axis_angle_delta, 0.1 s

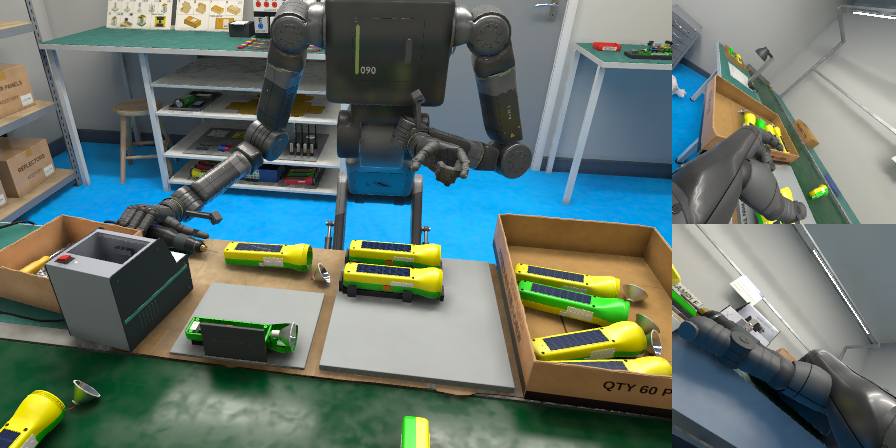R 430 -506 760, 87 -22 -44, 46 0 89, 15, tips 123 6 25, 20 38 106, 5 35 103, -11 40 98, -27 42 97. L 337 117 931, 97 -23 -5, -23 -97 1, 55, tips 15 1 124, 15 -94 125, 6 -44 74, -10 -40 66, -22 -39 59. Camera 1252 2 1322, -86 -9 -50, -10 99 1

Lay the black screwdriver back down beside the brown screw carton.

right position: -0.1 0.0 1.6; rotation: 0.16 -0.70 -0.70 0.6; gripper: 1.3; thumb: 0.0 0.3 0.4; index: 0.0 0.0 0.0; middle: -0.1 0.2 0.0; ring: 0.0 0.0 0.1; little: 0.0 0.0 0.0
left position: 0.0 0.0 0.0; gripper: 5.4; thumb: 0.0 0.1 0.0; index: 0.0 0.1 0.0; middle: 0.0 0.0 0.0; ring: 0.0 0.0 0.0; little: 0.0 0.0 0.0
